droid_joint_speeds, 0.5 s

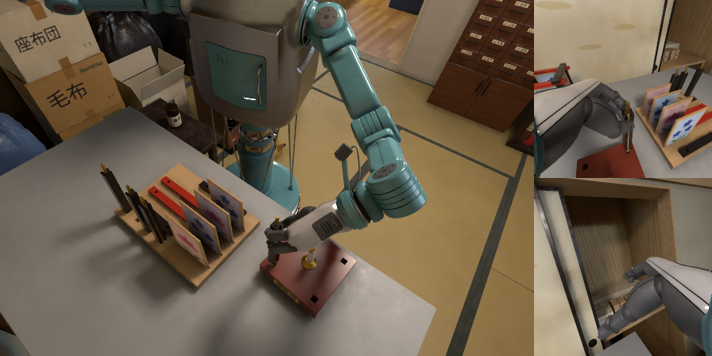R joints 96 57 -42 131 33 -104 113, 525 -292 480, 85 26 -45, 44 -83 36, 96, tips 15 -12 123, 21 106 124, 4 106 125. L joints 61 44 -12 67 85 -87 0, 591 341 191, -15 -61 -78, -97 26 -1, 12, tips 15 -34 124, 24 -61 125, 7 -61 124. Torso joints 264. Base. Camera 868 434 690, -59 -26 -77, -43 90 3

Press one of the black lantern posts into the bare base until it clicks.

[0.00, 0.00, 0.00, 0.00, 0.00, 0.00, 0.00, 0.00, 0.000, 0.000, 0.000, 0.000, 0.000, 0.000, 0.000, 0.000, 0.000, -0.05, 0.00, 0.01, 0.01, 0.00, 0.03, -0.01, 1.00, 0.000, 0.000, 0.000, 0.000, 0.000, 0.000, 0.000, 0.000, 0.000, 0.000, 0.000, 0.000, 0.000]
